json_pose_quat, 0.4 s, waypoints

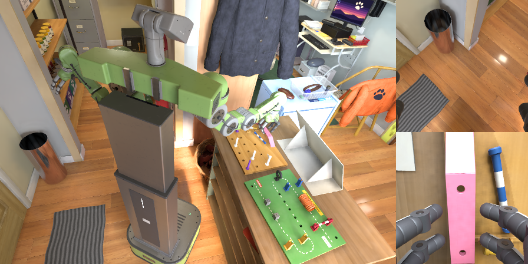R 604 -442 62, 0 0 -100, -65 76 0, 38, tips 18 -28 147, 18 27 146, -18 27 146, -18 -27 146. L 139 678 314, 8 49 -87, 99 -17 0, 126, tips 18 74 147, 18 -74 147, -18 -74 147, -18 74 147. Base. Camera -605 -420 1093, 67 25 -70, 41 -91 6
{"right": {"position": [0.604, -0.442, 0.062], "rotation": [0.000, 0.343, -0.939, -0.001], "gripper": 0.038, "thumb": [0.018, -0.028, 0.147], "index": [0.018, 0.027, 0.146], "middle": [-0.018, 0.027, 0.146], "ring": [-0.018, -0.027, 0.146]}, "left": {"position": [0.139, 0.678, 0.314], "rotation": [0.166, -0.740, -0.622, -0.196], "gripper": 0.126, "thumb": [0.018, 0.074, 0.147], "index": [0.018, -0.074, 0.147], "middle": [-0.018, -0.074, 0.147], "ring": [-0.018, 0.074, 0.147]}, "base": [0.000, 0.000, 0.000]}

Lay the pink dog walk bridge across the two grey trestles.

{"right": {"position": [0.604, -0.442, 0.054], "rotation": [0.002, 0.341, -0.940, 0.000], "gripper": 0.037, "thumb": [0.018, -0.026, 0.147], "index": [0.018, 0.026, 0.146]}, "left": {"rotation": [0.163, -0.745, -0.617, -0.195]}, "base": [0.000, 0.000, 0.001]}
